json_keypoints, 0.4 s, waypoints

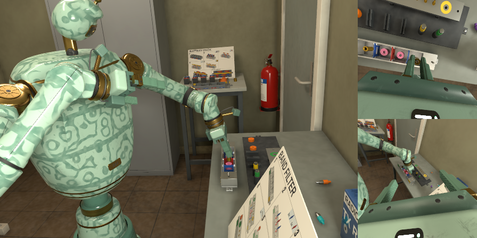R 377 -51 1276, 24 90 -36, 90 -8 42, 110. L 440 294 955, 31 14 -94, 41 -91 0, 15. Camera 879 -628 1469, -54 77 -34, 83 54 -10
{"right": {"points": [348.1, -159.3, 1319.5, 318.7, -46.3, 1248.8, 436.0, -56.0, 1304.0]}, "left": {"points": [402.7, 277.4, 1067.4, 447.5, 278.4, 954.7, 433.1, 310.3, 954.7]}}

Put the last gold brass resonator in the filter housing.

{"right": {"points": [348.3, -158.6, 1319.3, 319.0, -45.6, 1248.6, 436.3, -55.4, 1304.0]}, "left": {"points": [400.0, 278.0, 1039.4, 443.8, 281.2, 926.7, 431.3, 308.7, 926.7]}}
